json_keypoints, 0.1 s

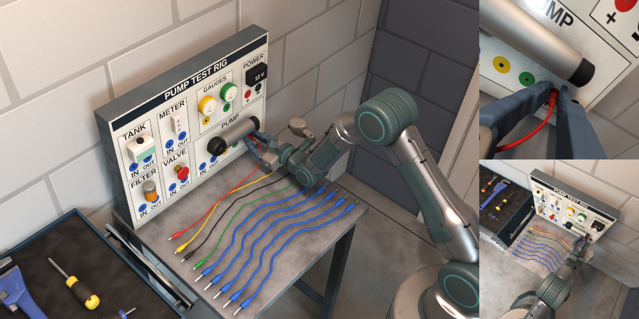R 788 -16 963, 100 2 -9, 5 -95 30, 16. Base. Camera -78 804 2057, 53 -47 -71, -67 -75 0
{"arm": {"points": [668.8, -18.5, 974.0, 787.4, 1.1, 957.8, 789.1, -33.3, 968.5]}, "base": [0.0, 0.0, 0.000]}

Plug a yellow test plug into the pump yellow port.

{"arm": {"points": [653.5, -17.5, 976.4, 772.3, 4.9, 959.3, 773.7, -38.1, 972.4]}, "base": [-0.1, 0.0, 0.000]}
